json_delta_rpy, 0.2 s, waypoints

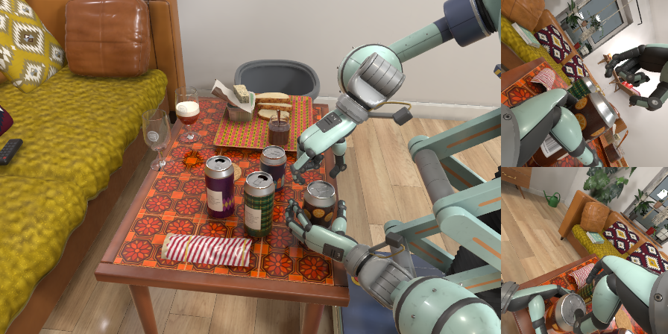R 438 44 182, 0 -2 -100, 90 43 -1, 34, tips 15 13 115, 15 80 116, 6 44 73, -10 40 65. L 427 14 86, 13 -99 1, -99 -13 0, 93, tips 15 7 124, 21 -102 126, 4 -101 125, -12 -102 122. Camera 508 632 641, 8 -80 -60, -99 -11 1

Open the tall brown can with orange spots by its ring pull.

{"right": {"position": {"x": 0.0, "y": 0.1, "z": 0.2}, "grip": 0.39, "thumb": {"thumb_x": -0.8, "thumb_y": -2.4, "thumb_z": -1.5}, "index": {"index_x": 0.0, "index_y": 2.7, "index_z": -1.1}, "middle": {"middle_x": 0.0, "middle_y": 0.0, "middle_z": 0.3}, "ring": {"ring_x": 0.0, "ring_y": -0.8, "ring_z": 1.0}}, "left": {"position": {"x": 0.2, "y": -0.1, "z": 0.0}, "grip": 0.91, "thumb": {"thumb_x": 0.0, "thumb_y": -4.2, "thumb_z": -0.1}, "index": {"index_x": 0.0, "index_y": -2.0, "index_z": -1.0}, "middle": {"middle_x": 0.0, "middle_y": 4.3, "middle_z": 0.0}, "ring": {"ring_x": 0.0, "ring_y": 3.6, "ring_z": 0.0}}}
